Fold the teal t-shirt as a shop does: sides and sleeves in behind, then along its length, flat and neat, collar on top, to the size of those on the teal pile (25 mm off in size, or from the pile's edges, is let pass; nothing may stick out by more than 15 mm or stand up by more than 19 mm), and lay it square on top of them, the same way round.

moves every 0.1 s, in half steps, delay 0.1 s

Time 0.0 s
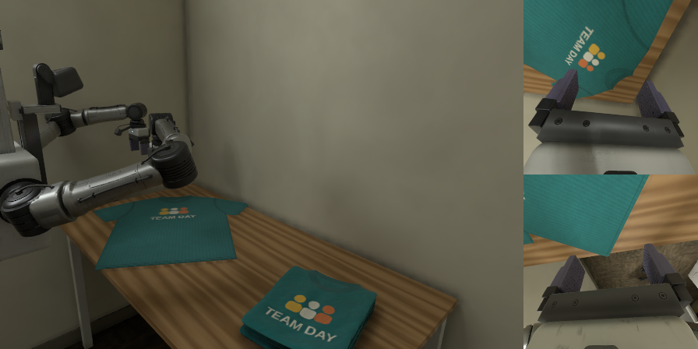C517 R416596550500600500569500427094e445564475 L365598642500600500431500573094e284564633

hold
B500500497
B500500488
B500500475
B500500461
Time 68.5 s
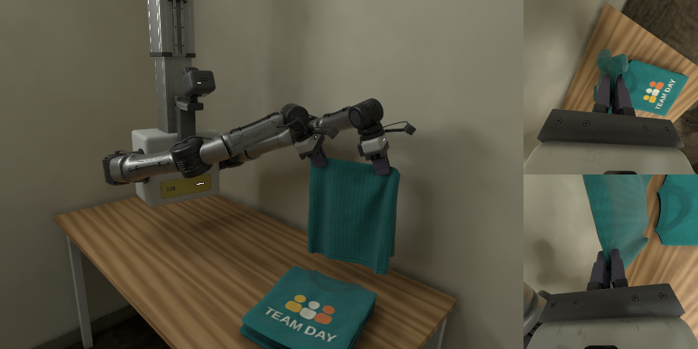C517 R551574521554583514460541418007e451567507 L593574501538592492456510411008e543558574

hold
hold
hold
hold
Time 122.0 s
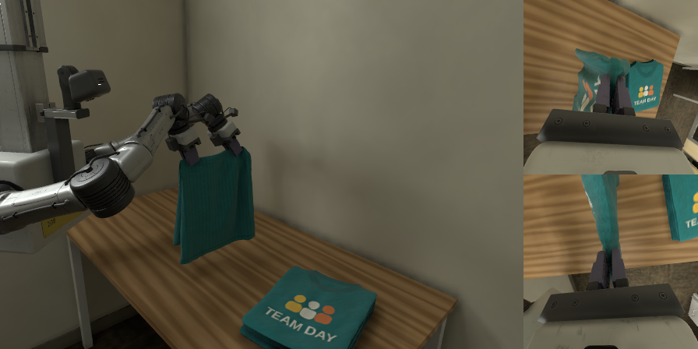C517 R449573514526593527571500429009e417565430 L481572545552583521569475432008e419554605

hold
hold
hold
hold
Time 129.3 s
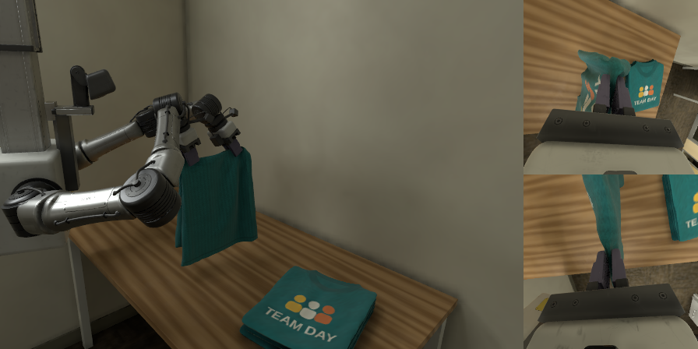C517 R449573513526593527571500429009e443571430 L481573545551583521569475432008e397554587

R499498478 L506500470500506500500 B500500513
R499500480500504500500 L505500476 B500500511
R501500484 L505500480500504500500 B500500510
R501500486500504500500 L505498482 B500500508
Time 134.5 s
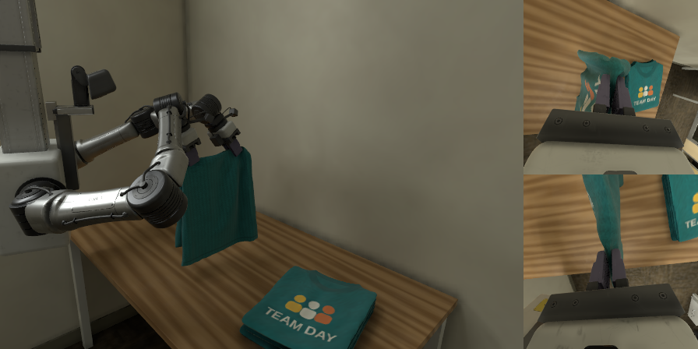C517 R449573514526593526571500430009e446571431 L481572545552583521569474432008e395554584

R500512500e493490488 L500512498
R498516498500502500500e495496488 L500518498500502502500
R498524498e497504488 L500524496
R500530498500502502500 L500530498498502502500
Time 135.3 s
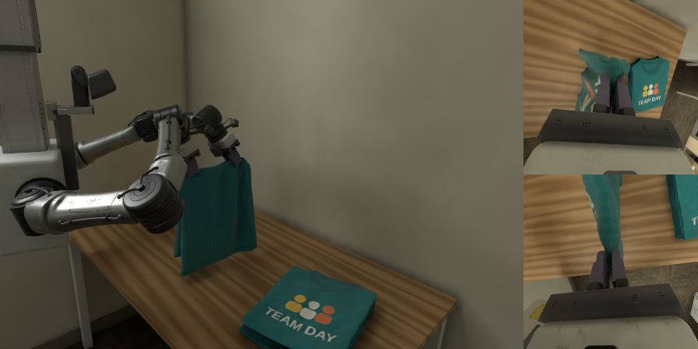C517 R448585514526593525569500428009e445574428 L481585545551584518567475430008e396560589

R479542519498502500500 L481542517
R475538525 L475540525
R471536529498500500500 L471538529498502500500
R470536531498500500500 L468536530e485508551
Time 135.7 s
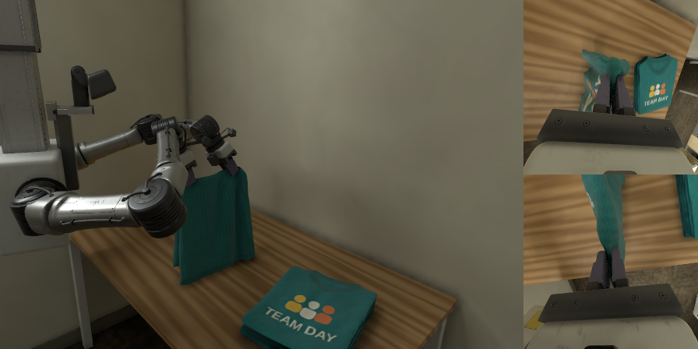C517 R444593518526594523569499427009e447577432 L477593549550585517567475430008e395564599

R468534530496500498500 L470534531498500502500e484506547
R469534528 L471534529
R471536529498498500500 L471536529498500502500
R470536531498498500500 L468536530
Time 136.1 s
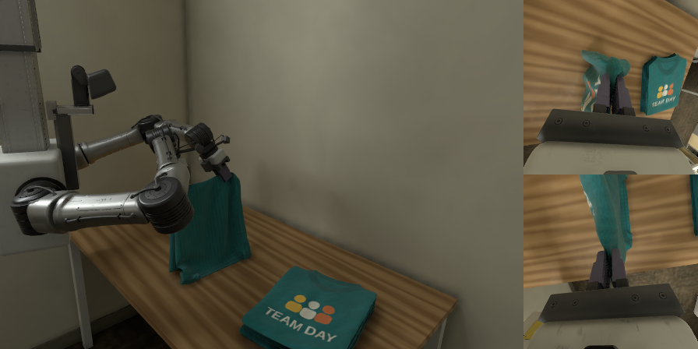C517 R438600524527594521568497427009e450578440 L470600555550585516567475430008e391566608

R468536530496500500500 L468534530
R468534530 L470534531498500502500
R471534529498500500500 L471536529
R471536529498500500500 L471536529
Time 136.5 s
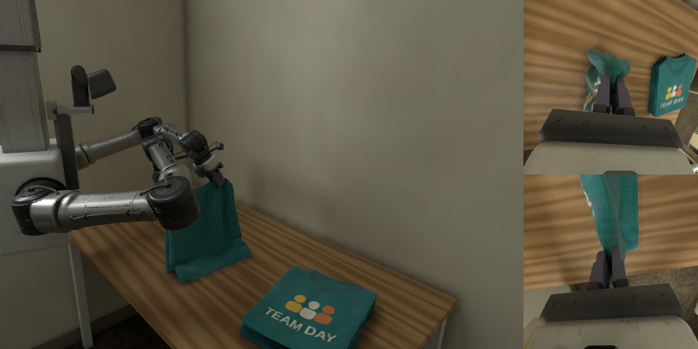C517 R430609531527594519569495427009e452580449 L463609562549586515567474430008e387570617

R468536530496500500500 L469536528498502500500
R468536530 L468536530
R470534531498500498500e501504550 L470536531498500502500
R471534529498500498500 L470534531
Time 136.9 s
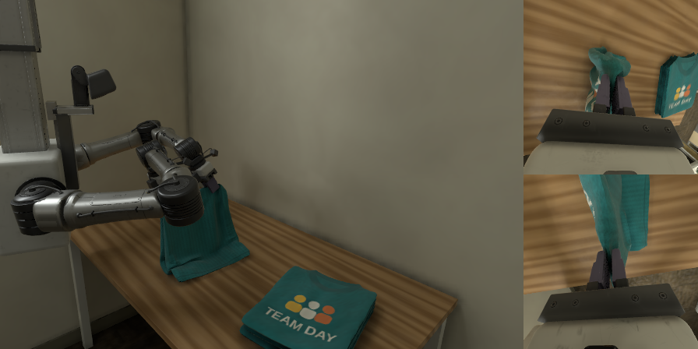C517 R425615537528594518568493427009e453582460 L457615567549586514566473430008e383574626

R471534529496500500500 L471536529498500502500e474510533
R468536530 L470536531e474512533
R468536530498500500500 L470534531
R468536530498500498500 L468536530498500502500
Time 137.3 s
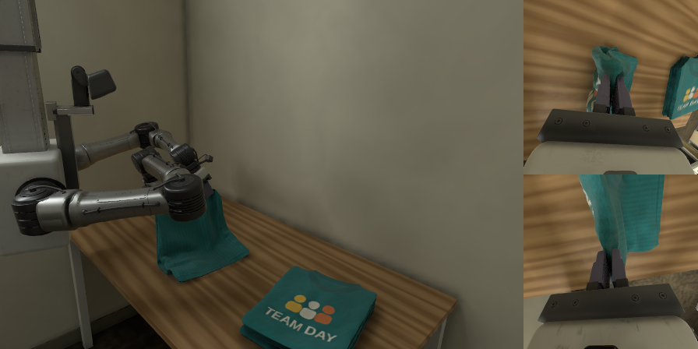C517 R418623543528595515568491427009e453585471 L451623574549587513566473430008e377577633

R471536529496500498500 L469536528
R469534528 L469536528
R468534530498500500500 L471534529
R470536531498500500500 L470536531498500502500
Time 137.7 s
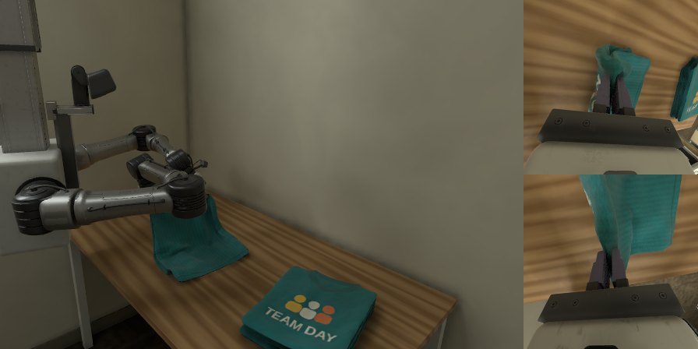C517 R411631550530595513568489428009e451588482 L444631581548587512566473430008e371581639

R471536529498500500500 L470536531
R469536528496500500500 L468536530498502500500
R468534530 L469536528
R468534530498500500500 L468534530498500502500
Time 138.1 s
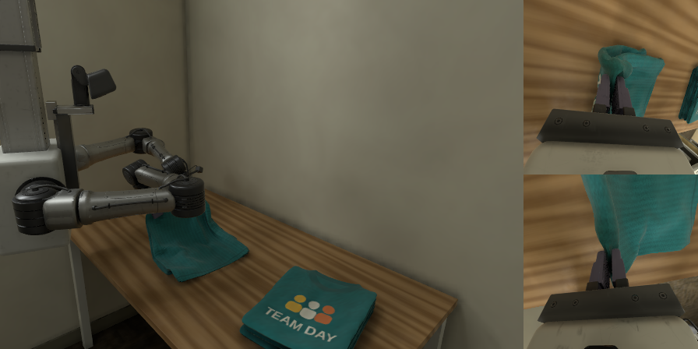C517 R404639556530595511568487428009e448593493 L437639587548587510566472430008e364586645

R471536529498500500500 L470536531
R471536529 L471536529
R470534531498500500500 L471536529498500500500
R468536530496500498500 L469536528
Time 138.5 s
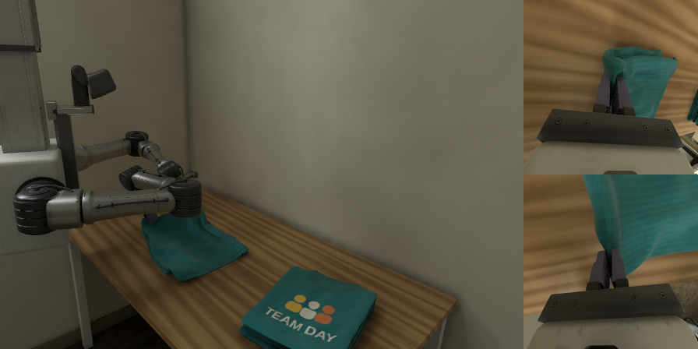C517 R398646562530595510568486428009e444598503 L431647593547588509566472430008e357591650

R468536530 L468536530
R468536530498500500500 L468536530498502502500
R471534529498500500500e474514541 L470534531e459510516
R471534529498498500500 L470534531
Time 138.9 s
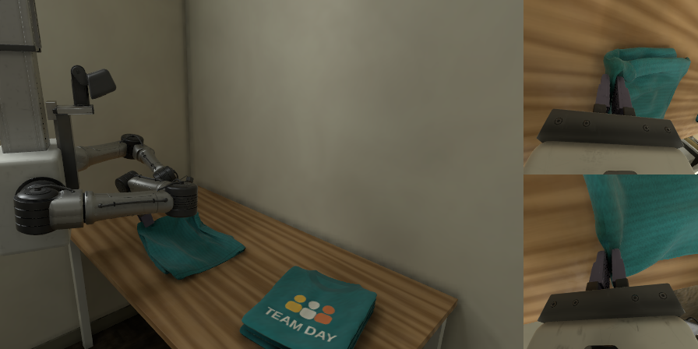C517 R392654569531595507567483428009e438602512 L424654599547588508566471430008e349594654

R468536530498498500500 L468534530
R469536528496500500500 L469536528498500502500
R471532527 L471534527
R475528525498500500500 L475530525
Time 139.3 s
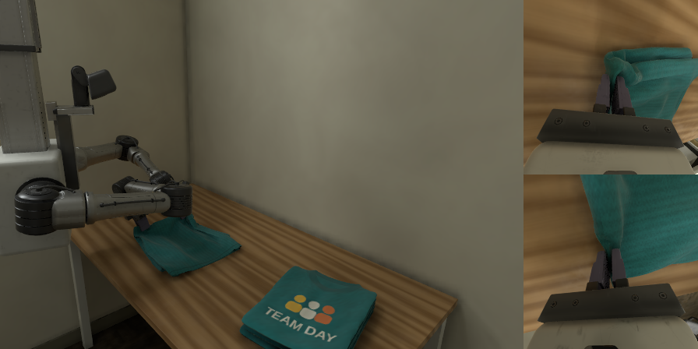C517 R385661575531595505568482429009e432607519 L418661605546588507566471430008e341598657

R479526521 L479526523
R481522519 L481522519498500500500
R483518515498500500500 L483518515
R487514511 L487516511
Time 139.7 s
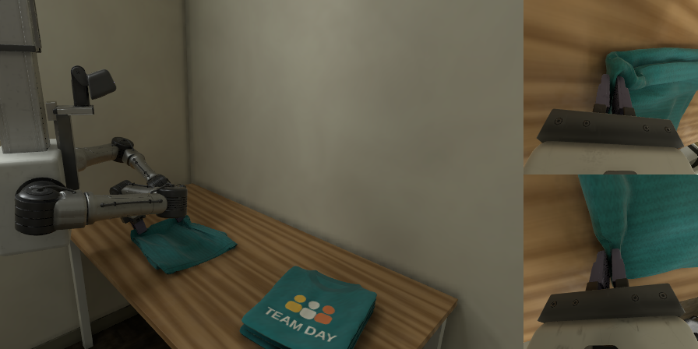C517 R382666578532595505568481429009e428610524 L414666609546588506566470431008e335600659

R492510508 L492510508
R496506506 L496506506
hold
L498504502
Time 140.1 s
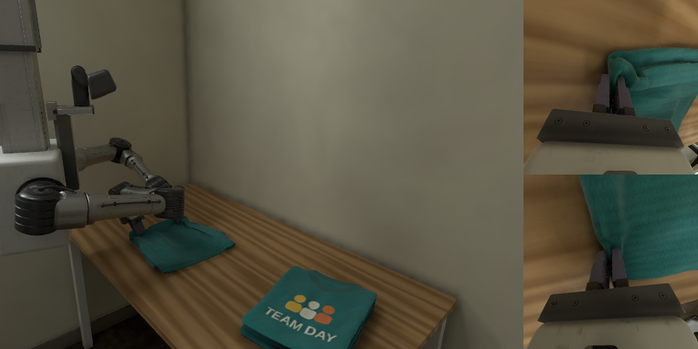C517 R380668580532595504567480429009e426611525 L413667611547588506565470431009e333600659

hold
R498502500
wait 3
R498502500500500500515 L498504502500500502515
hold
hold
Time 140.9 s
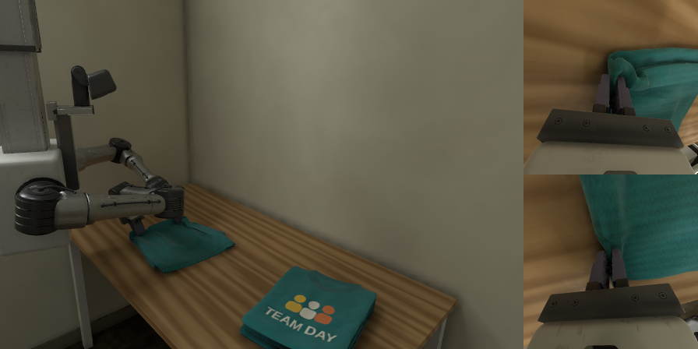C517 R380668580532595503567480429009e426611525 L413668611546589505566470431015e333600659

L500502500502500500500
R500500500
hold
R502500500500500500510 L500498500500500500510
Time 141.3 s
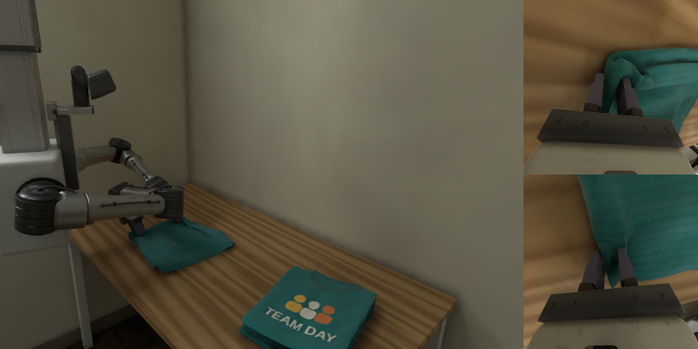C517 R380668580532595504568480429024e426611525 L413668611546588506566470431024e333601659

R500500500
L500500500
hold
hold
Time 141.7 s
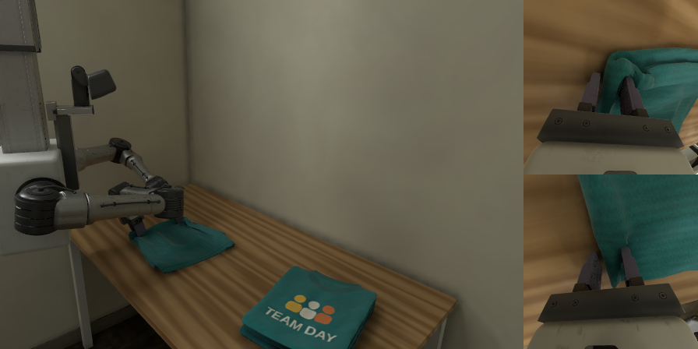C517 R380668580532595504568480429034e426611525 L413668611546588506566470431034e333601659

R500494500 L500494500
R500486500502500502500 L500486500500500502500
R500476500502500502503 L500474500502500504503
R500466500502500502503 L500466500
R504456496502500504503 L504458496502502504500
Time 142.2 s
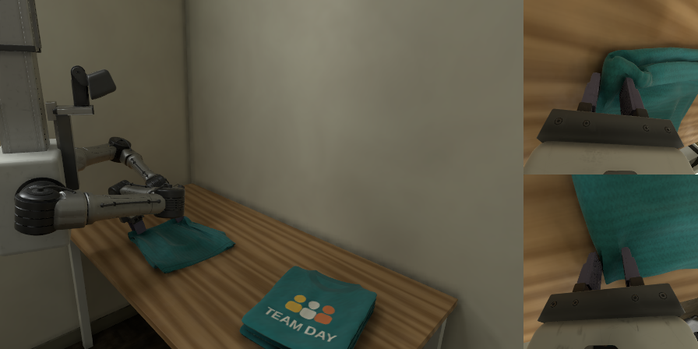C517 R380664580531595504568481429034e427609525 L413664611545589507566472430035e333598659

R511454489502500506503 L510454493504502506500
R519458479502502508500 L523456481504500508500
R528462467502502508513e536480462 L535462472502500508513e555470487
R538472456500502508500e543482450 L544472462500500508500e567474481
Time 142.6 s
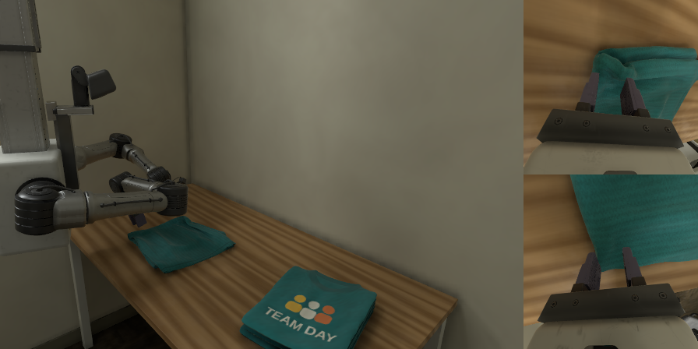C517 R383654576526596506568486428046e433605519 L417654607540591508567477429046e340592657

R543480448497500510500 L550480457500502508500
R547486444497500510500 L555486451500502508500
R549488442499500510500 L557488449500502508500
R549490442500502508500 L557488449500500506500
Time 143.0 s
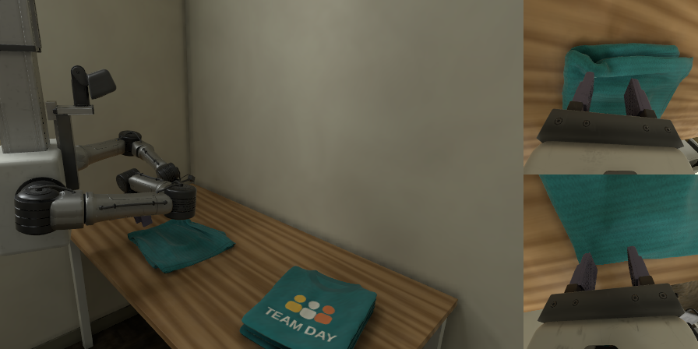C517 R391651566520598505569490428050e442604505 L426651599535593507567480429050e356590651

R547490442498502508500 L557488451500500506500
R547492442497500510500 L557492451502502508500
R549496442497500510500 L557496451502502508500
R549500442498502508500 L557500449500500508500e565492445
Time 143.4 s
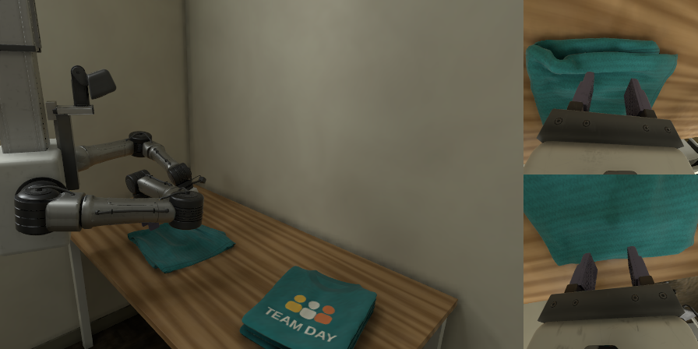C517 R403649552512599504569494428050e449604487 L440649587529595508568485428050e370589641

R547504442498500506500e520496417 L555504449500500508500e561498445
R547510444498500506500 L555508449500502506500e559504441
R549512444498500506500 L555512449500502506500e557512439
R547516442498500506500 L555516449500500508500e553514437
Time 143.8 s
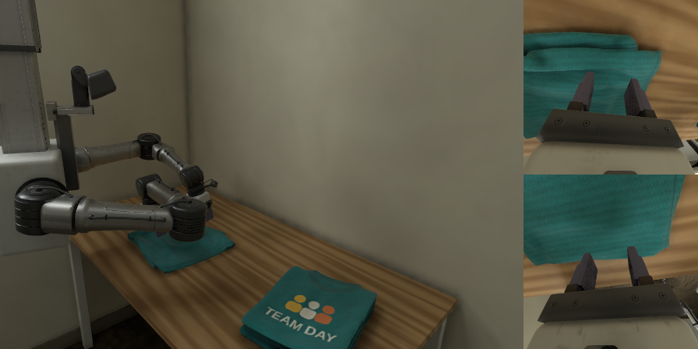C517 R413650541507600502569497428050e453605470 L452651576524597507568489428050e383589629

R547514442498500506500 L555512449498500508500
R547518444498500506500 L555518449500500508500
R547514446498500504500 L553514451500500506500
R545514448498502504500 L550514453500500506500
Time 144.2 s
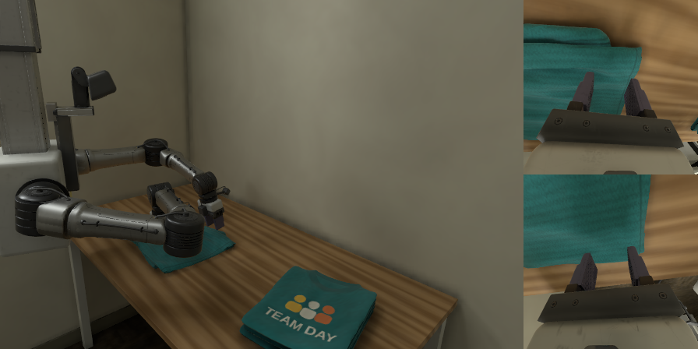C517 R422653530504600501569498428050e452606453 L462653567519598507569492428050e393593614

R541514452498502504500 L544512458500502506500
R532510462500500504500 L538510466500502506500
R524508471500500504500e492494462 L529510473
R515506483 L519506483500500502500
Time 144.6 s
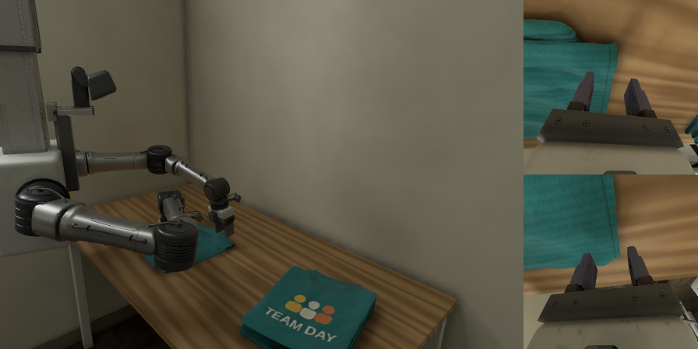C517 R430656520500600500569500427050e451606441 L471656558514599506568495427050e399596601

R510504491 L510502491
L504502498
R502500498
hold
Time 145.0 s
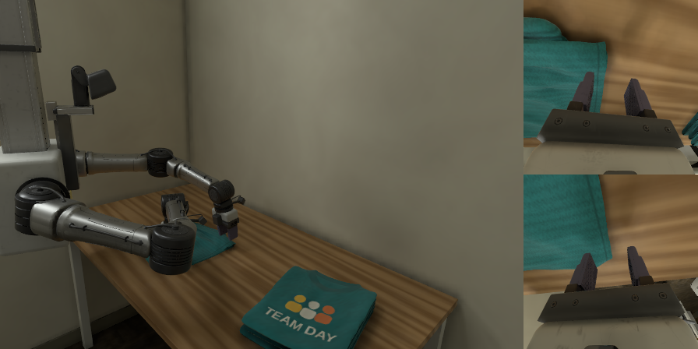C517 R431656519500600500569500427050e450605439 L473656557513599506568495427050e400597599

L500500500
hold
R498504502 L500504500500500502500
R496510502 L500510502
R496518500 L498520504500500506500
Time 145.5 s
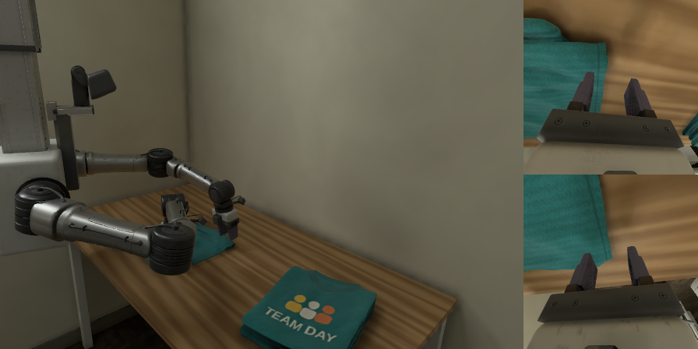C517 R431657519500600500569500427050e450606439 L473657557513599506568496427050e400598598

R494526500500500502500 L498526508498500508500
R494532500502500502500 L498530508497500510500
R494534502 L498532508497500510500
R494534500502500502500 L498536506497500510500
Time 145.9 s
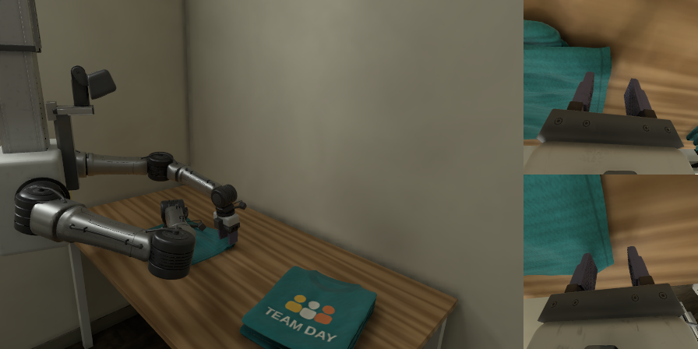C517 R430663519499600501569501427050e450610439 L472663558506600504569499427050e400602597

R494534500502500502500 L498534508499500510500
R494532500502500502500 L498532508499500510500
R494528500 L498526508498500508500
R496520500502500502500 L498520504498500506500
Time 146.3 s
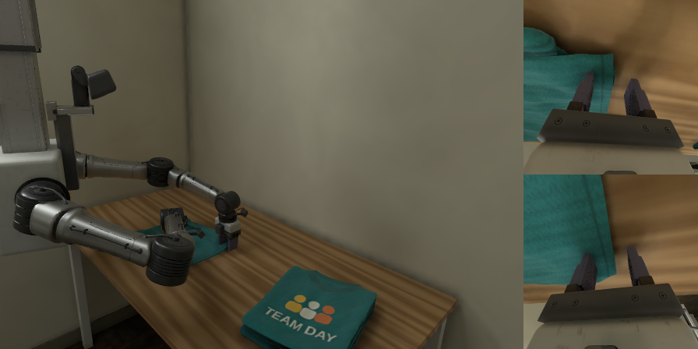C517 R428671519498600502569503427050e449614439 L472671560498600503569503427050e400607594

R498512502 L498512504500500504500
hold
R498502500500500500494 L500504502500500500494
R496500502 L498504504
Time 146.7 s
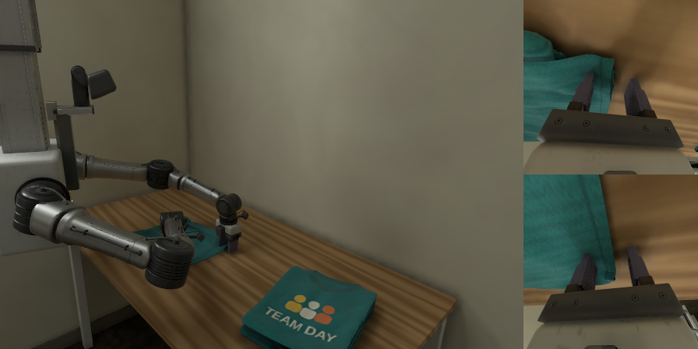C517 R428672519497600503569504427050e448615439 L472671560497600503569504427049e401608593

R496500504500500500488 L496502506500500500488
R496500506 L496502506
R496502506500500500486 L496502506500500500494
R494502504 L494502506e495492512
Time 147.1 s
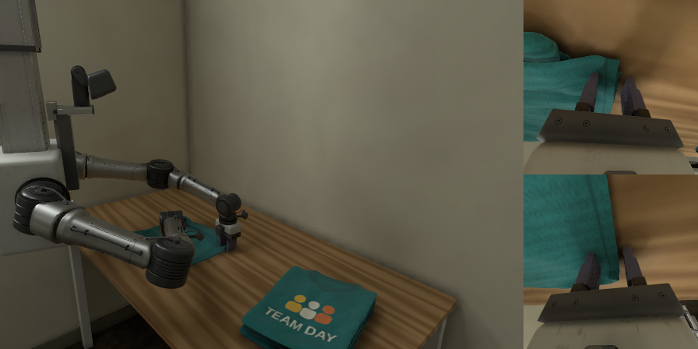C517 R428672520497600503569504427032e449615440 L471671561497600503569505427032e400608594

R494502504500500500494 L494502506500500498494
R494500506 L494504506
R494502506498500500493 L494504506500500500493
R494500506 L494502506
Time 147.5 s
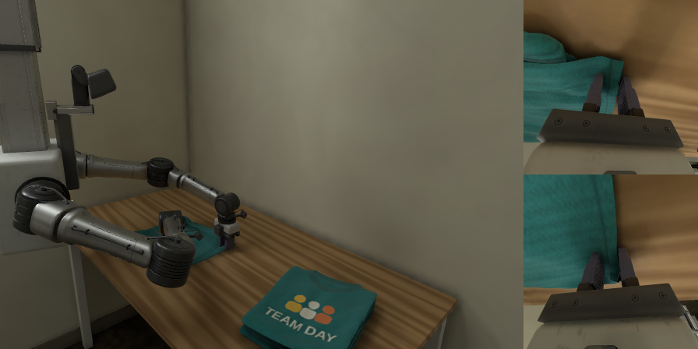C517 R427671521497600503569504427019e449615441 L470671562497600503569504427020e400606596

R494502506500500500494 L494504506500500500494
R494502506 L494504506
R494502506500500500495 L494504506500500500495
R494502506 L494504508
